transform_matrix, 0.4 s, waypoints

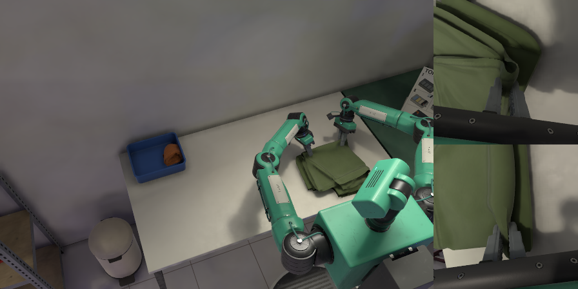R 618 -321 65, -42 23 -88, 91 7 -41, 10. L 620 -145 61, -40 -29 -87, 90 5 -43, 12. Base. Camera -292 649 1650, 56 -19 -80, -33 -94 -1
right matrix: 0.032 0.907 -0.419 0.618 0.971 0.071 0.227 -0.321 0.236 -0.414 -0.879 0.065; gripper: 0.010
left matrix: -0.165 0.903 -0.398 0.620 0.957 0.050 -0.285 -0.145 -0.238 -0.428 -0.872 0.061; gripper: 0.012
base: 0.000 0.000 0.000

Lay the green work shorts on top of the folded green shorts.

right matrix: 0.026 0.903 -0.429 0.619 0.971 0.080 0.226 -0.321 0.239 -0.422 -0.875 0.065; gripper: 0.050
left matrix: -0.174 0.903 -0.392 0.620 0.955 0.058 -0.290 -0.145 -0.239 -0.425 -0.873 0.061; gripper: 0.052
